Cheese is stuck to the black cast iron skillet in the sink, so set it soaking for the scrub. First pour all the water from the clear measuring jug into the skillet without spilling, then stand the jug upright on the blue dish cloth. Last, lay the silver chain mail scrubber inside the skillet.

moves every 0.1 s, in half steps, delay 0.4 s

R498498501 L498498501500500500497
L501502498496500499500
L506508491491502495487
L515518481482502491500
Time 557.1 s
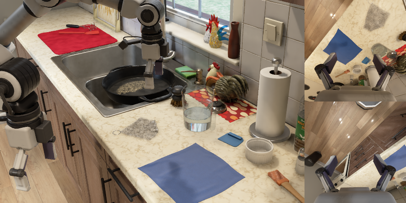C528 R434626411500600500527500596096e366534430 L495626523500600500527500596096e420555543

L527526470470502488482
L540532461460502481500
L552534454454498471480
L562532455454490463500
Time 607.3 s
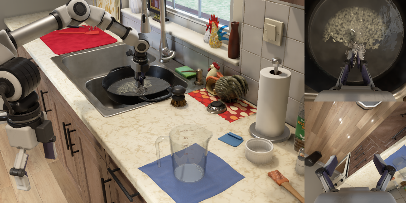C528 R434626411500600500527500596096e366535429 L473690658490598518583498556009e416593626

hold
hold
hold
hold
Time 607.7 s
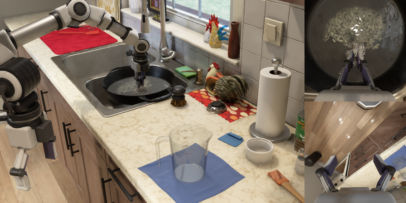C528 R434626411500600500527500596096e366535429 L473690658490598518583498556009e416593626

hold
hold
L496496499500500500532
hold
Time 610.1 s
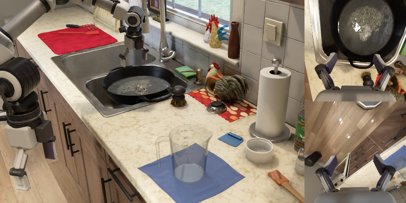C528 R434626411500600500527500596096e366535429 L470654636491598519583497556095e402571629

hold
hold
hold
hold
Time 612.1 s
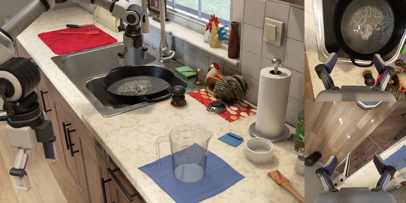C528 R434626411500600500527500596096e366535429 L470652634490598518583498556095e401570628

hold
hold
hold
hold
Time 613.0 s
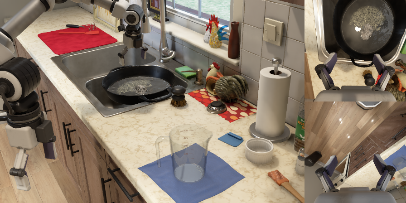C528 R434626411500600500527500596096e366535429 L470652634490598518583498556095e401570628

done
